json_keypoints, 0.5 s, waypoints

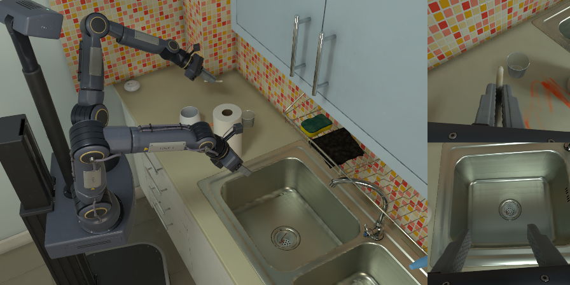R 541 -217 285, 55 18 -82, 31 -95 0, 70. L 570 378 205, 74 -23 -63, -38 -92 -10, 8. Base. Camera 289 -1210 1339, 12 72 -68, 98 -21 -4
{"right": {"points": [475.5, -238.2, 383.2, 527.2, -173.8, 285.2, 555.0, -259.4, 284.9]}, "left": {"points": [481.5, 406.5, 281.1, 564.8, 365.7, 203.7, 575.3, 391.0, 206.5]}, "base": [0.0, 0.0, 0.000]}

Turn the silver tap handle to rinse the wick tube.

{"right": {"points": [475.8, -238.1, 383.5, 527.5, -173.7, 285.5, 555.3, -259.3, 285.2]}, "left": {"points": [484.5, 306.4, 341.5, 569.1, 258.9, 270.1, 579.2, 275.8, 273.6]}, "base": [0.2, 0.0, 0.000]}
